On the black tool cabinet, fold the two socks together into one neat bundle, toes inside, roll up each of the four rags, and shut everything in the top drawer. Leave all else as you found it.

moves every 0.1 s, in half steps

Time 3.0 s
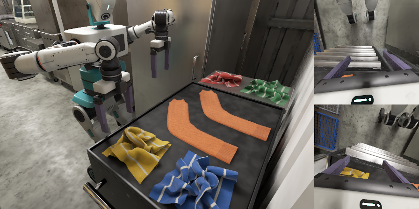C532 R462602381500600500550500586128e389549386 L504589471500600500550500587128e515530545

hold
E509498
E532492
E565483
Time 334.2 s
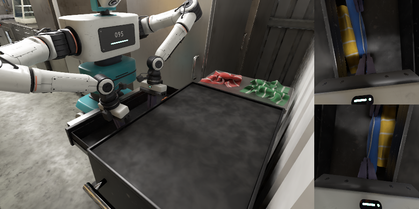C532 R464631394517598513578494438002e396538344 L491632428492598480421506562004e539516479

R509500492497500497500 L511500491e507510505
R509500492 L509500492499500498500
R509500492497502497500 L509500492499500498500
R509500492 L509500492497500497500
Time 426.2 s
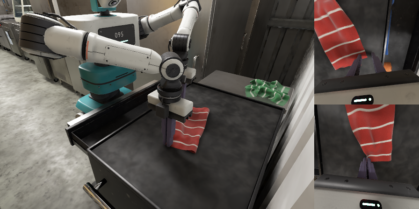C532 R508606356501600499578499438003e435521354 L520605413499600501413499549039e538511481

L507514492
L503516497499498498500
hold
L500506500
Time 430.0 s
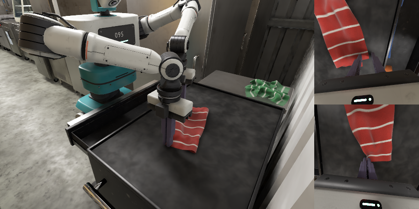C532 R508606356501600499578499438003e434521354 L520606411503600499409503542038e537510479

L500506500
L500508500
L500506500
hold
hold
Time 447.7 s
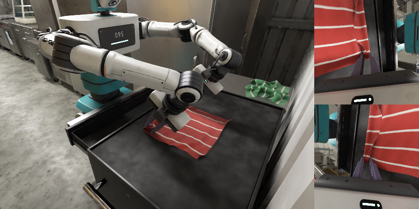C532 R493602372463583542565555448021e446531359 L528602415451583526435445552020e536534468

R519496485487500484503 L517494486487498484503
R516494487486500483500 L517494486486500483500
R512490490485502481503 L514490489485500481503e513458528
R511482491484502480500 L509484492484500480500
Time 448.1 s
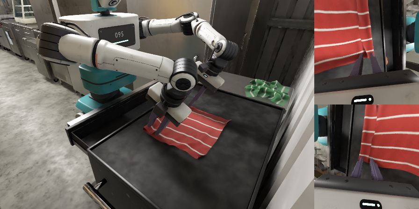C532 R497601369475591533571541443027e440525356 L531601412462591517428460557026e539527473

R508478494484500480500 L508478494484500480503
R506480498485500478500 L505480496482500481500
R501486502488500479505 L499484498480498485503
R495488517490500478500 L483488501480498488500
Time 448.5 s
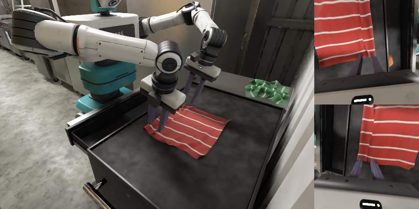C532 R498597368490597523576522439032e430518353 L532597412476597504423478561032e542518482

R492490532492502478503 L468492502480500488500
R488492548494502477500e446478490 L453494505480500488500
R485496558495500478500e449476494 L444494507478498489504
R485496555496500483500e462484497 L447496507482498491500
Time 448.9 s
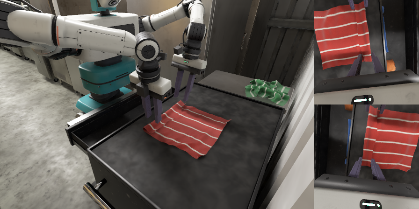C532 R495595378508598517578504438035e418513351 L523595412486598488422496562036e543510492

R488498546497500487500 L457498507488500494500
R494500525499500493500 L476500502
L493500501
R500500500
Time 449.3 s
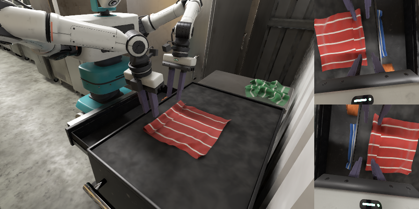C532 R494595384514598515578498438035e415512350 L517595413489598483422502562036e542507495

hold
R500500500 L500502500
R503506497 L502506499
R506512495 L506512495
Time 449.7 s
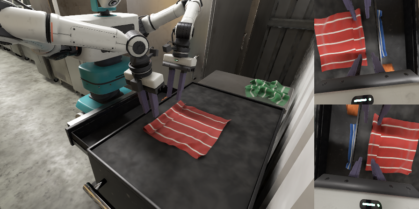C532 R494595384514598516578499438035e415512350 L517595413488598483422501562036e542508494

R507518492 L508520494499500498500
R507522492499500498500 L508524494
R508524494 L506526495
R506524498 L505526496e500506490
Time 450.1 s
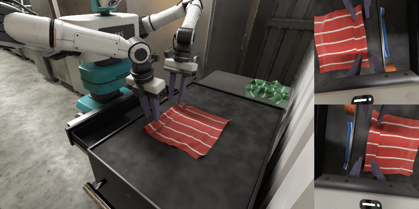C532 R495599383515598515578498438035e416514350 L518599412489598483422502562036e543510493

R503526497 L502526499
R500526500 L500526500
R500522500 L500522500
R500516500 L500516500
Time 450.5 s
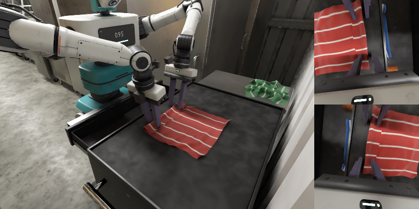C532 R496605382515598515578498438035e418517349 L519606412489598483422502562036e543512491

R500508500 L500508500
R500504500 L501506502
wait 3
R500502500
L501504502
hold
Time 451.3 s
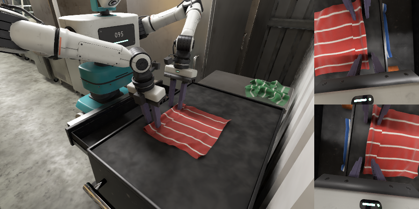C532 R496606382515598515578497438035e418517349 L519606411489598482422503562036e543512491

R500502500500500500492 L501504502500500500491
R503500497 L504504499
R506500495500500500484 L507504497501500502483
R508502494 L508504494
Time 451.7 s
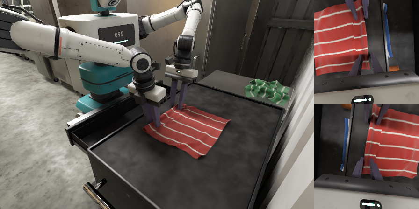C532 R497606382515598515578497438019e418517349 L520606411489598482422503562021e544513491

R508502494501500502486 L506504495501500502480
R506500495 L505504496
R507500492500500500494 L508504494502500499494
R507502492500500500494 L508506494502500499494
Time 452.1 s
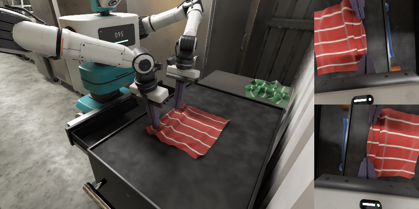C532 R498606380515598515578498438002e419518349 L521606410489598482422503562003e544513490

R508502494 L506506495
hold
L504504499
hold
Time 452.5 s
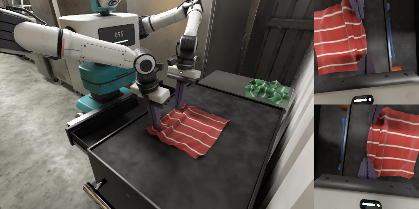C532 R499606380514598515578498438002e420518349 L522606409489598483422503562003e543514490

hold
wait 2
R489498509 L489498509501500502500
R477492519501500502500 L477492519501500504500
R461488531505500506500 L461486531503500507500
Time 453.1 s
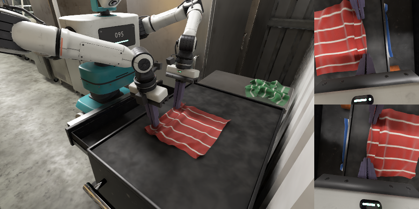C532 R496605382514598515578499438002e418517349 L519605411488598483422501562002e544513491

R453486540509500511500 L450484540509500511500
R459488535513500516500 L456486535514500517500
R470490524516500520500 L472488523516500520500
R486488511519500523500 L488488510518500522500
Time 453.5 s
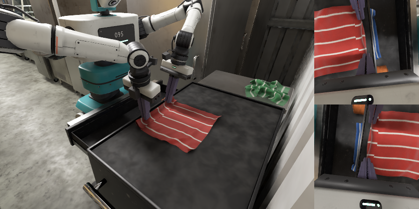C532 R487602389503597524578513438002e417517349 L511602418477597491422487562002e545513493

R497484503520500525500 L497486503520500525500
R500484500520500525500 L500484500520500525500
R502486499520500525500e544510511 L502486499520500525500
R503492497520500525500 L503492497520500525500
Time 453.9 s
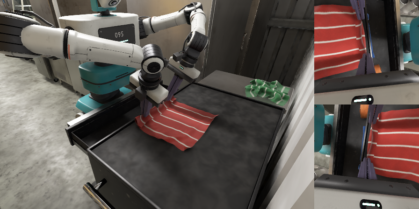C532 R487599389485591538573536442002e425520350 L510599418459591505427464558002e545520488

R506498495519500523500 L505496496520500525500
R512502490519500523500 L512502490520500525500
R520506484519500523500 L519508482519500523500
R527512479515500519500 L525514477514502517500
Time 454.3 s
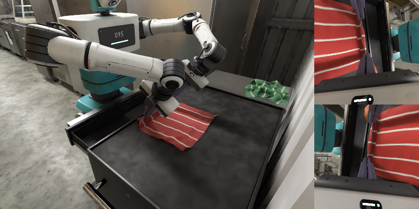C532 R490599387469580551564557449002e438527354 L513599416442580518436442551002e542530477

R531516475510500512500 L531516475512500511500
R530518476 L531518475
R527520479 L527520479500500500500
R516514487 L516512487
